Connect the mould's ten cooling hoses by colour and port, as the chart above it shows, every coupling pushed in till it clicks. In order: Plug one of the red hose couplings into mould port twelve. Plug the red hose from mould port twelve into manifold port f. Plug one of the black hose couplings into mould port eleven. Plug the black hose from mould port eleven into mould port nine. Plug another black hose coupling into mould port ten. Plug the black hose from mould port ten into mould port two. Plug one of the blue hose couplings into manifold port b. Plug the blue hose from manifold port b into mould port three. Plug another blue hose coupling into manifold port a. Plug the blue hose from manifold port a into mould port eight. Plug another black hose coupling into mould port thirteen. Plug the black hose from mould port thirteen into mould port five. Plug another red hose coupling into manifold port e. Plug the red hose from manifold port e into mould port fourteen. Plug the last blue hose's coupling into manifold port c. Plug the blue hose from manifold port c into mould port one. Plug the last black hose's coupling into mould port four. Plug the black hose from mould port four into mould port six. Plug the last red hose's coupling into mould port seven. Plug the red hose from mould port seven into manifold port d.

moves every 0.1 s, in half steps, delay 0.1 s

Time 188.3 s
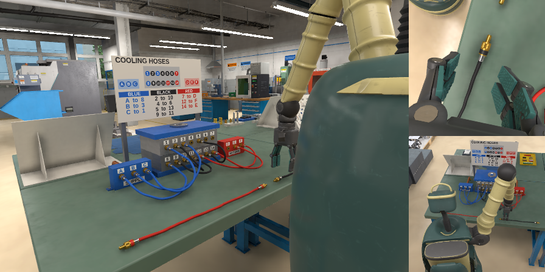C512 R580586486497600497432500573064e609421440

R500508500500500500462
R499524504500504500500
R499538504500506500500
R499542504500506500500
R500536500
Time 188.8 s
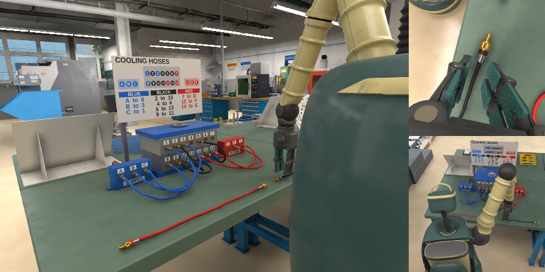C512 R580590487497600497434500575025e606423445

R500526498
R500516498502500500500
hold
R500506500500500500490
R500506500498500500490
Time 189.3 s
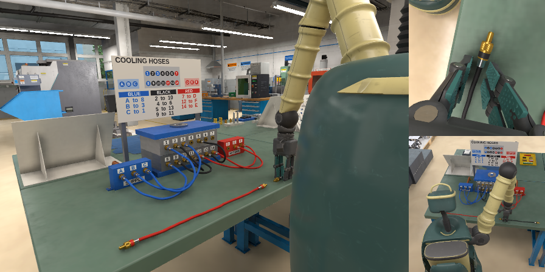C512 R580596487498600498435500576026e602426451

R500506500500500500490
R500506500500500502484
hold
R500504500
hold
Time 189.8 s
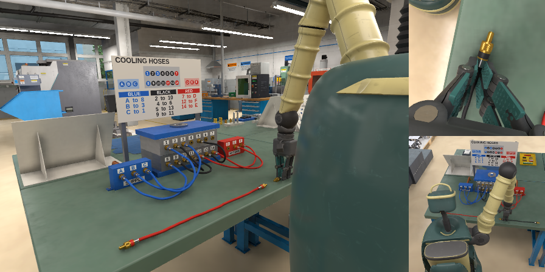C512 R580596487497600498435500576009e602426451

hold
R488482503500506500500
R475458507498514500500
R453440512500528500500
R434434516500542500500
